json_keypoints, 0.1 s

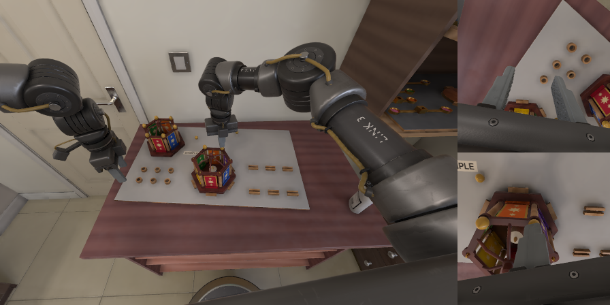R 620 -57 152, 2 0 -100, 8 -100 0, 0. L 494 271 206, 0 0 -100, 98 19 0, 50. Base. Camera 122 -11 662, 66 -10 -75, -15 -99 0
{"right": {"points": [617.9, -57.7, 271.7, 619.2, -47.3, 151.8, 620.8, -67.2, 151.7]}, "left": {"points": [494.0, 271.5, 326.4, 528.4, 277.9, 206.3, 459.5, 264.7, 206.4]}, "base": [0.0, 0.0, 0.000]}

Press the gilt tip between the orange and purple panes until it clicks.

{"right": {"points": [620.4, -58.4, 250.6, 620.2, -48.0, 130.7, 621.9, -68.4, 130.6]}, "left": {"points": [498.4, 271.2, 324.6, 532.3, 277.6, 204.4, 463.3, 264.4, 204.8]}}
